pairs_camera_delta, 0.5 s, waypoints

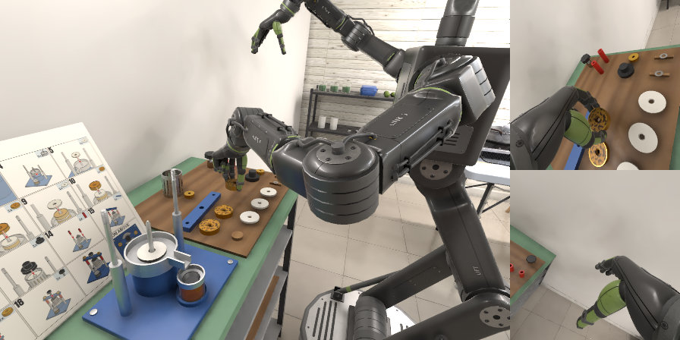R 50 -444 1001, -4 91 41, -93 -18 32, 96, tips 15 -12 123, 21 106 124, 4 106 125, -13 107 122, -28 104 102. L -59 33 759, -3 91 41, 49 37 -79, 43, tips 15 -16 124, 23 -74 126, 6 -74 125, -10 -41 59, -21 -40 53. Base. Camera 416, 4 -91 -41

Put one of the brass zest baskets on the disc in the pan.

R: position x=+0 y=+0 z=+0 | L: position x=-28 y=-50 z=-103 rotation rx=+0.2 ry=-7.4 rz=-3.6 grip=-15 thumb thumb_x=+1 thumb_y=-15 thumb_z=-2 index index_x=-1 index_y=+8 index_z=-1 middle middle_x=+0 middle_y=+7 middle_z=-2 ring ring_x=+0 ring_y=-1 ring_z=-3 little little_x=+0 little_y=-1 little_z=-2 | base forward=+0 left=+0 turn_left=+0.0
